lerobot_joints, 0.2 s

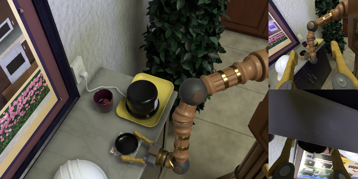R joints 92 3 28 81 -142 -98 151, 601 -259 43, 71 -70 -5, 70 71 -2, 100. L joints 134 62 40 134 36 -26 47, 350 70 300, 7 -99 -11, -99 -6 -13, 100. Torso joints 530. Camera 716 227 1080, -18 -57 -80, -94 35 -4
{"right_j1.pos": 92.1, "right_j2.pos": 3.3, "right_j3.pos": 27.9, "right_j4.pos": 81.3, "right_j5.pos": -141.7, "right_j6.pos": -98.1, "right_j7.pos": 151.4, "right_grip.pos": 100, "left_j1.pos": 133.6, "left_j2.pos": 61.7, "left_j3.pos": 40.0, "left_j4.pos": 134.5, "left_j5.pos": 36.4, "left_j6.pos": -26.3, "left_j7.pos": 47.0, "left_grip.pos": 100, "t1.pos": 529.6}

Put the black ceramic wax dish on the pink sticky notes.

{"right_j1.pos": 95.4, "right_j2.pos": 1.7, "right_j3.pos": 30.3, "right_j4.pos": 89.0, "right_j5.pos": -138.6, "right_j6.pos": -104.2, "right_j7.pos": 152.8, "right_grip.pos": 100, "left_j1.pos": 133.6, "left_j2.pos": 61.8, "left_j3.pos": 39.9, "left_j4.pos": 134.5, "left_j5.pos": 36.3, "left_j6.pos": -26.3, "left_j7.pos": 47.0, "left_grip.pos": 100, "t1.pos": 529.7}
